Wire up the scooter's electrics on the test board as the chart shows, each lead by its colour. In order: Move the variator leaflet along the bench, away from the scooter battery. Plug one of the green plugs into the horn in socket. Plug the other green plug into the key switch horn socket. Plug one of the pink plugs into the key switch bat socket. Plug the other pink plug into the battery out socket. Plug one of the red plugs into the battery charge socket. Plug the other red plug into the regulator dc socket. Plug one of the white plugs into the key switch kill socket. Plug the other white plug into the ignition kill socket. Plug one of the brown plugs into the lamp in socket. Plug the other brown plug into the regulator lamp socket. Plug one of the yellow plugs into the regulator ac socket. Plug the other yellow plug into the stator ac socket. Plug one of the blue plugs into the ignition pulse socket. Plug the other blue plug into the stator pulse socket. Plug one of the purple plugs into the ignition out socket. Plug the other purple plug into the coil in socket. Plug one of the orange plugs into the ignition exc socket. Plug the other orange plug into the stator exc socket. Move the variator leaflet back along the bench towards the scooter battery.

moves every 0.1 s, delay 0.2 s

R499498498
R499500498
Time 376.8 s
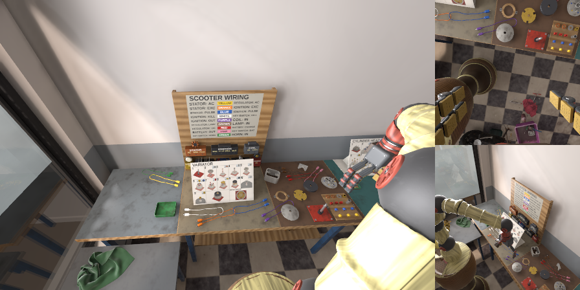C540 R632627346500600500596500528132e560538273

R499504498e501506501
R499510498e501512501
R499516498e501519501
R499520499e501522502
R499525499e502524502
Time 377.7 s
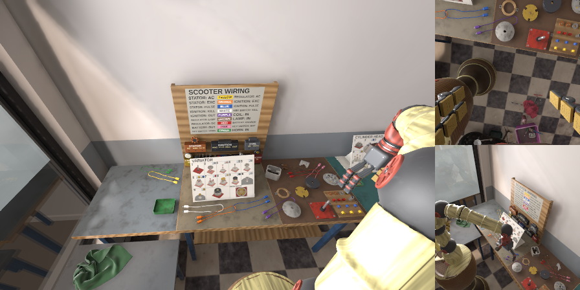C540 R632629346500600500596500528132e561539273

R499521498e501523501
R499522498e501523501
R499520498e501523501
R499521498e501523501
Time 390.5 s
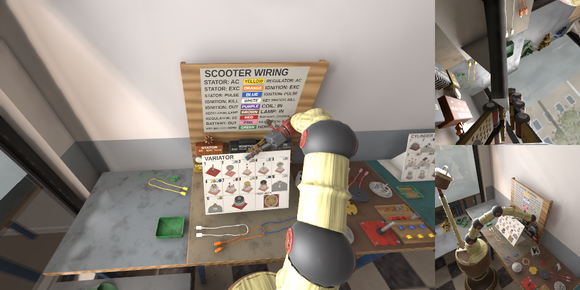C541 R533636391419547465509450414002e563561323

R449497487
R447499486
R447499486
R447499485
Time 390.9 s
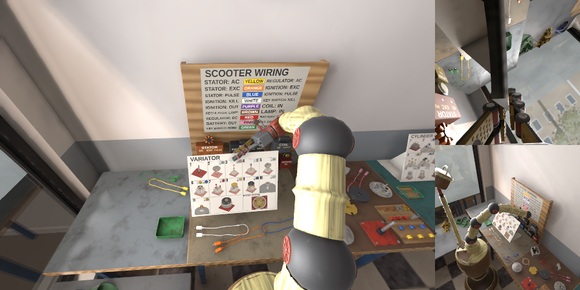C541 R514636386419547465509450414002e554556318

R447499486
R447499486499501500500
R447499486
R447499486
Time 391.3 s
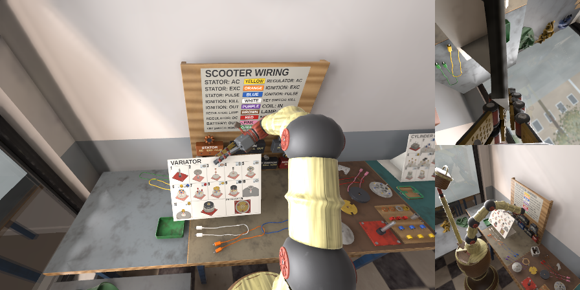C541 R493636381419547465509450414002e546552314

R447499486
R447499486
R448499486
R448499486500501500500
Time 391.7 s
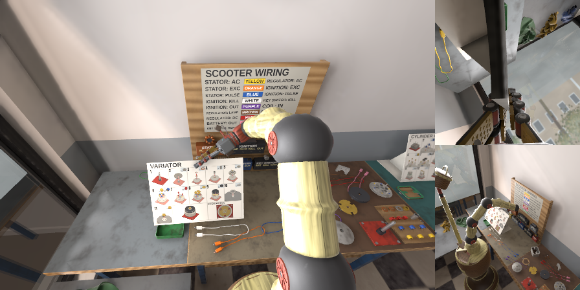C541 R474637376419547465508450414002e538551310

R448499486
R448498487
R448498487
R448499487
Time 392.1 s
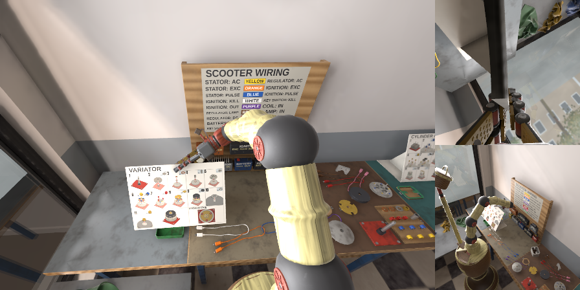C540 R453637371419547466508450414002e530550307

R448499487
R448498487499501500500
R449498487
R449499486
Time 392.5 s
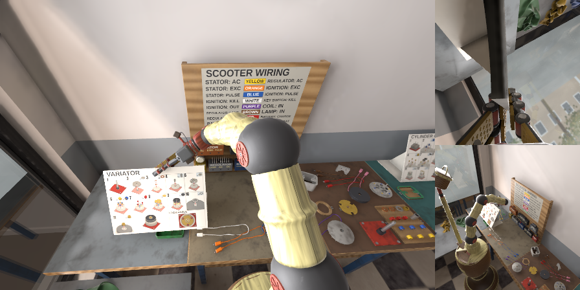C540 R432638366419547466508450414002e522551306

R448498487
R448498487
R448499487500501500500
R449499487
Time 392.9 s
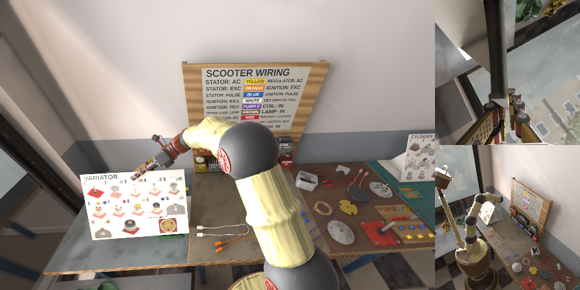C540 R411638360419547466507450414002e513553306

R449498487
R449498487
R451500487
R458504489
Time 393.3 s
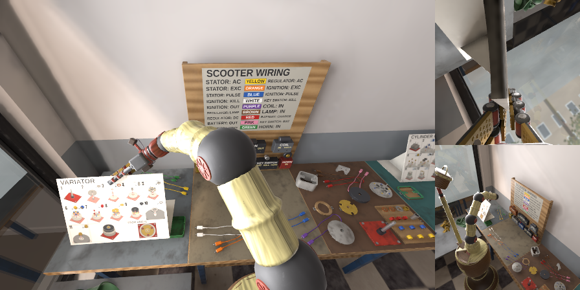C540 R390638355419548466506450414002e503556306

R467507492
R480513495
R490518497
R498520499
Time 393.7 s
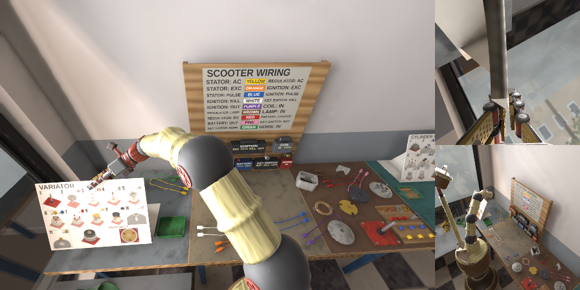C540 R374641351419547466506450414002e496561307

R501520499
R502516499
R501511499
R501505500
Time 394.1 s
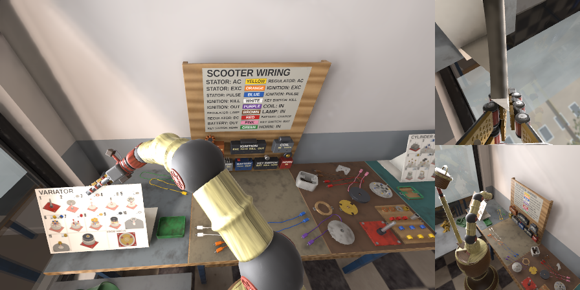C540 R373650350418547467506450414002e493565308

R502503499
hold
hold
hold
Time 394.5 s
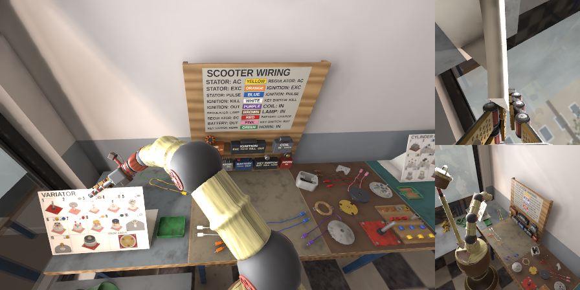C540 R372653351418546467507450414002e492566309

R501501499500500499538
hold
hold
hold
hold
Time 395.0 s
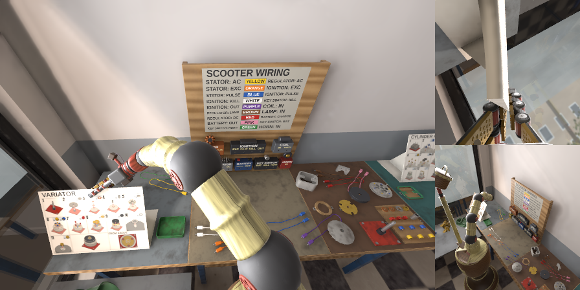C540 R372654351418547467506450414011e492566309

hold
hold
hold
hold
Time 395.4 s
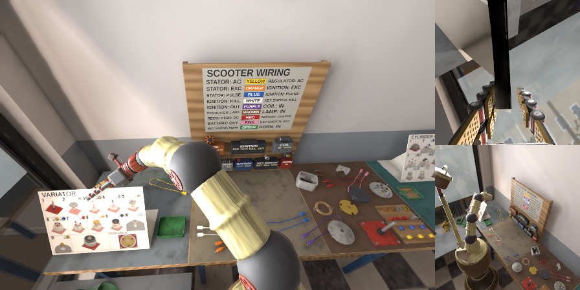C540 R372654351418547467506450414041e492566309

R501495501
R501490503
R501483507
R502478511500500500497
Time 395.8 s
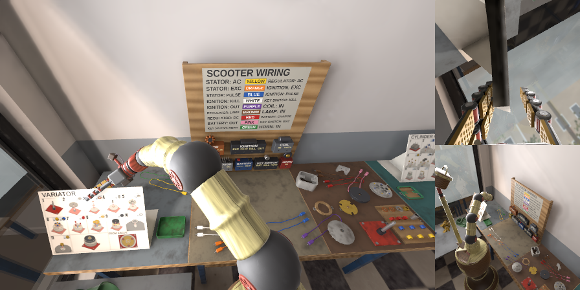C540 R372653351418547467506450414044e492566309

R504475516501500499500
R508477520502499497491
R514483523504497493500
R520492525506496490483
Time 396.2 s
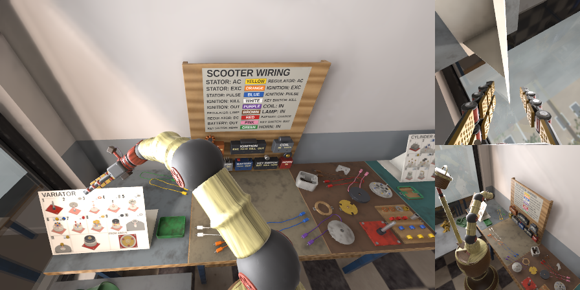C540 R373645356419548467506451413044e494564311

R526502528508495486500
R531508530508495484489
R533515531509495482500
R534520531509495482500
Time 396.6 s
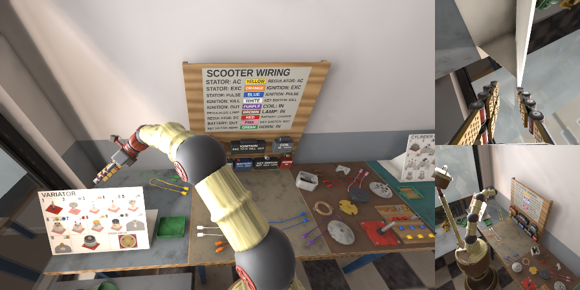C540 R381644367429563468504457410026e494565315

R533525530509496482500
R533528530509496481500
R533530530508497481500
R533530530508497481500
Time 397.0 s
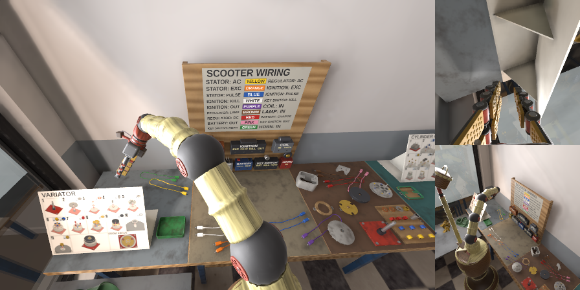C541 R395654381452583473500469405023e493570320

R533531530508498481500
R534531530508499480500
R534530530508499480500
R534530530508499480500
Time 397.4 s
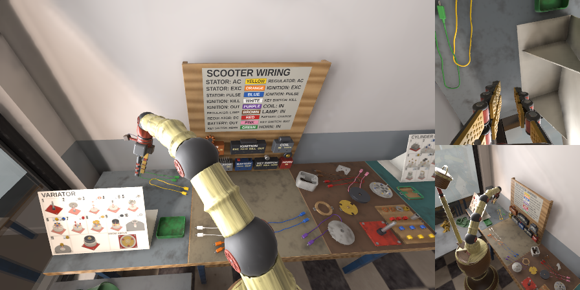C541 R406665392473594480496479402023e489579326

R533530529508500480500
R533530528507501480500
R530527526507501482500
R526524522506501484500
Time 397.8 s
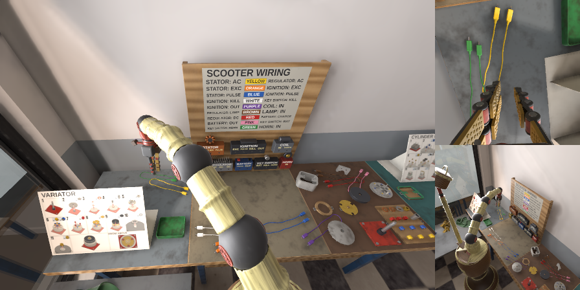C541 R419677405499600490492490401023e484590331

R519516515504501488500
R513510508503501492500
R507504503502500496500
hold
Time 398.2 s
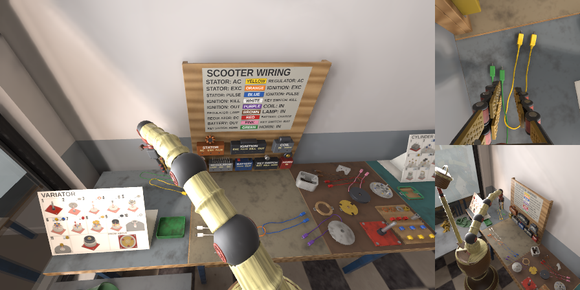C541 R428686414519598497489499401023e481601335

hold
hold
hold
hold
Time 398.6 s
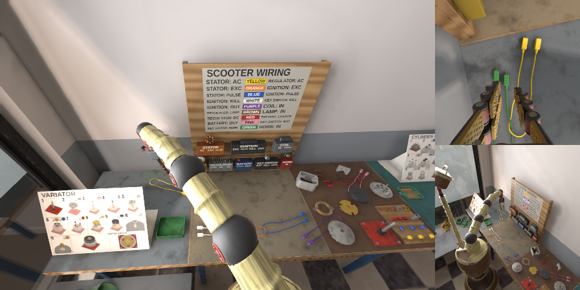C541 R428687415521598498489500401023e480601335

hold
R503498498
R504498498
hold
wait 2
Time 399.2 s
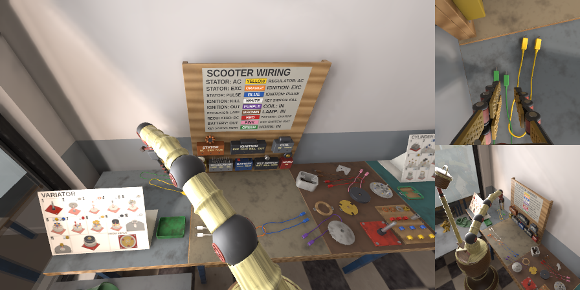C541 R429687414521598498489500401023e480601335

R500509500500502500500
R499520500500503500497
R498534501500504500500
R497537501500504500500
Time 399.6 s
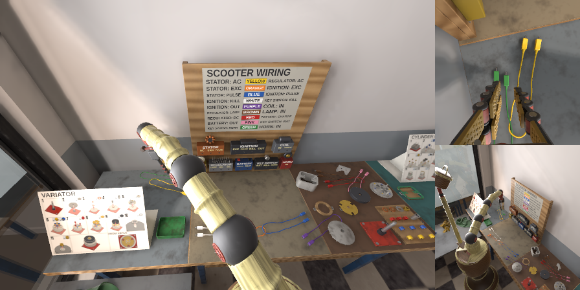C541 R428689415521598498488500401023e479604336

R499535500500503500500
R501527498
R502518498
R503513497
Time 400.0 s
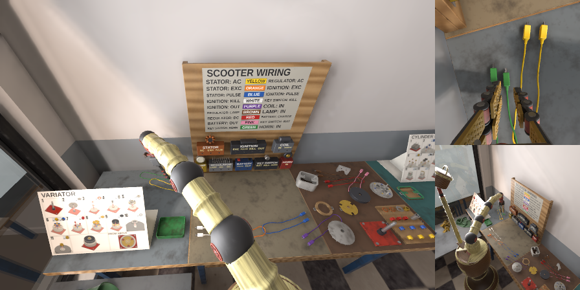C541 R427705415521598496483500401020e478613337

R502509499
R502506499
R501505499
R501505498
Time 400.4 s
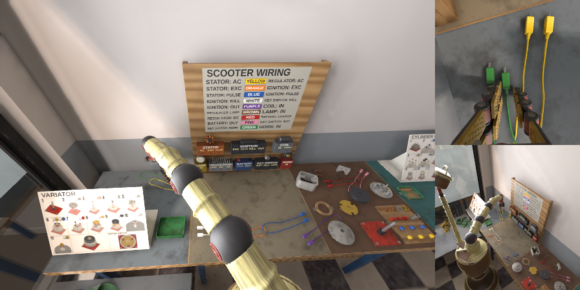C541 R427709416521598497483500401020e477615338

hold
R501505497
hold
hold
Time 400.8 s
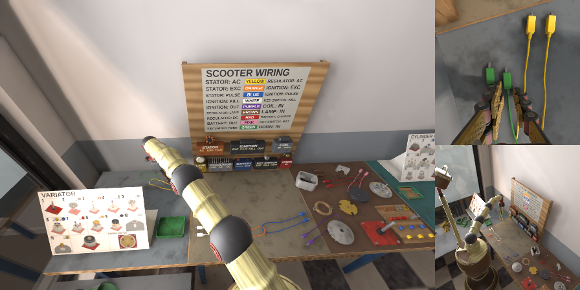C540 R427709417521598497483501401019e477616339

R501503496
R501501497
R501499497
R501498497
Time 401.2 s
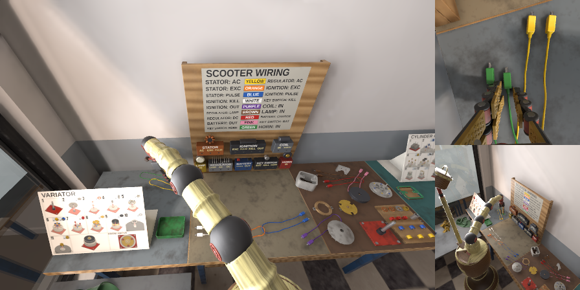C540 R427709416521598497483501401020e477616339

R505498496
R510499496
R511500496
R509502497
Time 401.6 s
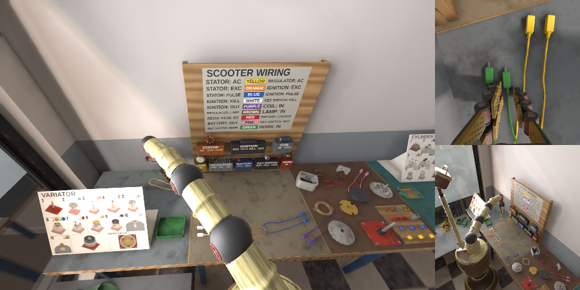C541 R428709415521598497483500401020e478613338

hold
hold
hold
R504502498499501500480
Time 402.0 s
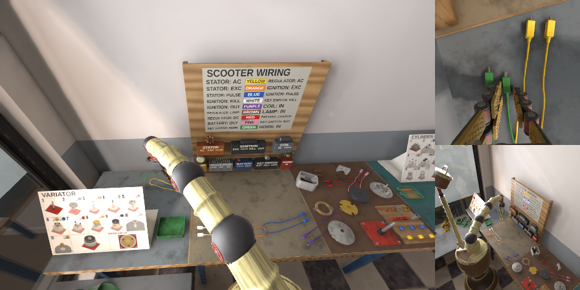C541 R429709415520598497484500401020e479611338

hold
hold
hold
hold
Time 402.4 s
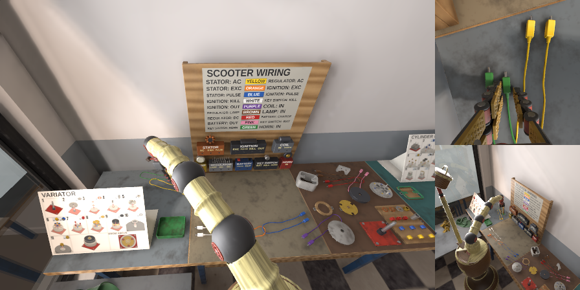C541 R429709416519598497483500401020e479611338

hold
hold
hold
hold
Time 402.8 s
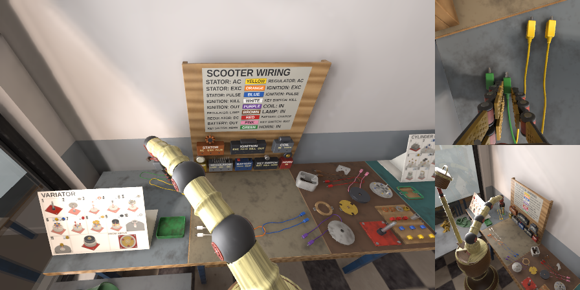C541 R429709416520598497483500401012e479611338

hold
hold
hold
hold
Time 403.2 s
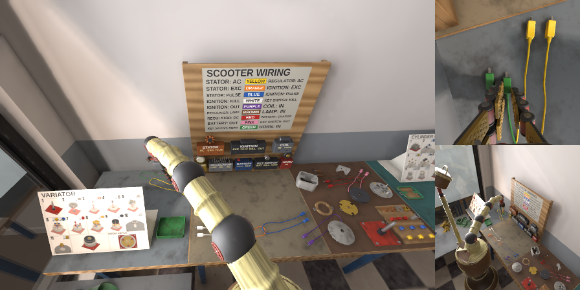C541 R430709416520598497483500402012e479611338

hold
R503498497
R503493497
R502481497
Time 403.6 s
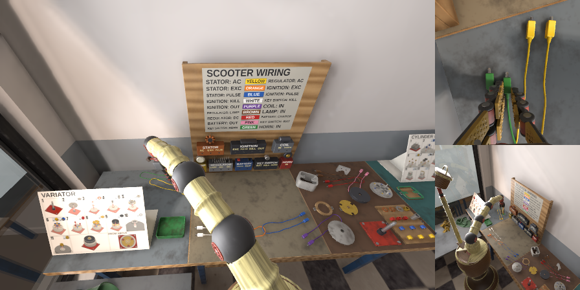C541 R430709415520598496483500402011e479611338

R501467498500499500500
R501453497501497500500
R503446495500496500500
R503441493500494500500
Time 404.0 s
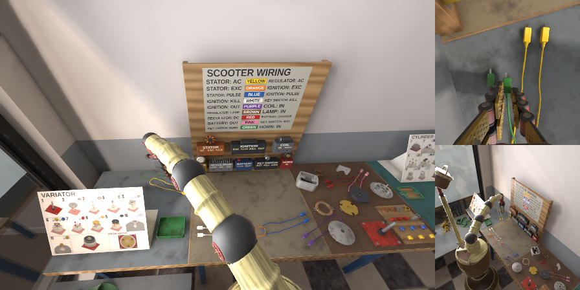C541 R430699414520598497484500401011e480605336

R503440492500492500500
R502440491500491499500
R502439490499491499500
R502440490499491500500
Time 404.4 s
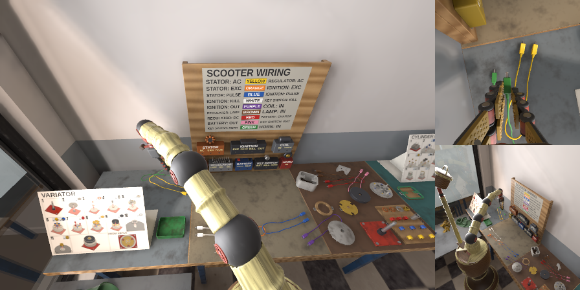C541 R430676412521598499494501400011e482592331

R503439490500491500500
R505439489500491500500
R506440487500491500500
R508442485499491500500
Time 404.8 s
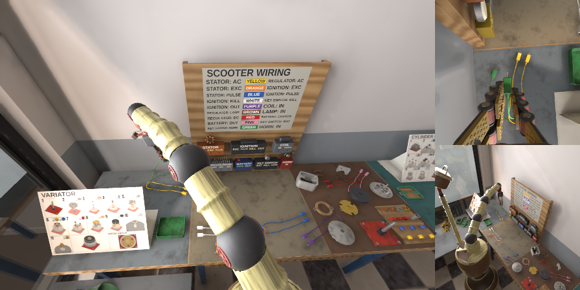C541 R431649408521598502509500400011e485581326

R509443482500491499500
R512444479500491499500
R513445477500491500500
R514444476499491500500
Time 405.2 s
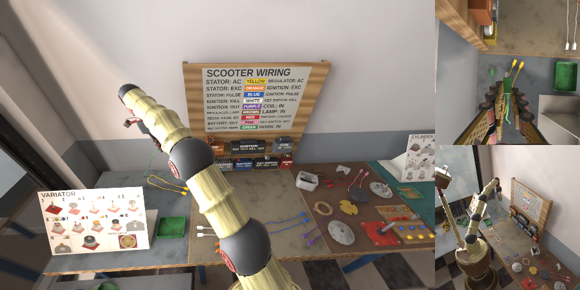C541 R434630402521598505520500402011e489570319

R514445476499491500500
R516449475499491500500
R519453473500492500500
R525459468500494499500
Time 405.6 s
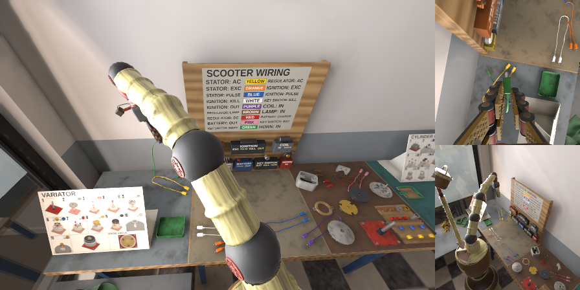C541 R439609393520598507532500405011e495559311

R531465464500495499500
R536473461499495500500
R538477460499496500500
R540480459500497500500
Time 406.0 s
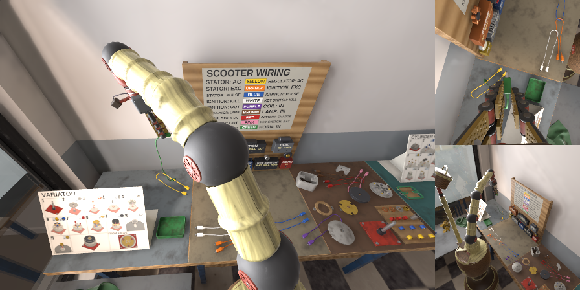C540 R450595380520598509540500408011e507546297

R540480458500497500500
R540479458499497500500
R539479458499497500500
R539480459499497499500
